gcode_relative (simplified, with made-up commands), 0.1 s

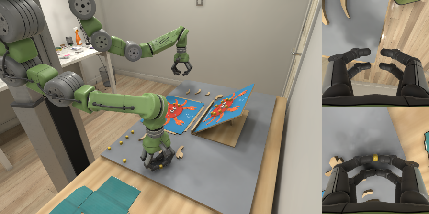R 480 -243 13, 1 0 -100, -78 -62 0, 9, tips 18 -12 131, 18 13 132, -18 7 131, -18 -6 131. L 513 457 75, 1 0 -100, -98 21 -1, 19, tips 18 17 131, 18 -17 131, -18 -17 130, -18 17 130. Base. Camera 606 -741 580, -17 83 -53, 98 16 -6

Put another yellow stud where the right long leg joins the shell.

T1 G91 G1 X0.0 Y0.0 Z0.0 A0.0 B0.0 C0.0 S0.0
T1 M100 (thumb) 0.0 2.2 -2.1
T1 M100 (index) 0.0 -3.6 -3.0
T1 M100 (middle) 0.0 -2.9 -2.8
T1 M100 (ring) 0.0 2.8 -2.8
T2 G91 G1 X0.0 Y0.0 Z0.0 A0.0 B0.0 C0.0 S18.7
